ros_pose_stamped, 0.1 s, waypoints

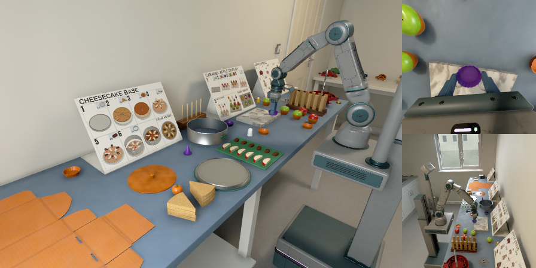R 493 -12 65, 0 0 -100, -25 97 0, 58. Base. Camera -93 1345 544, 59 -69 -42, -75 -66 3
pose: {position: {x: 0.4927, y: -0.0124, z: 0.0649}, orientation: {x: 0.126, y: -0.992, z: 0.001, w: 0.002}}
gripper: {position: 0.0582}
base: {forward: 0.0000, left: 0.0000, turn_left: 0.000}

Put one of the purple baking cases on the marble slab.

pose: {position: {x: 0.5277, y: 0.0418, z: 0.0629}, orientation: {x: 0.126, y: -0.992, z: 0.000, w: 0.001}}
gripper: {position: 0.0533}
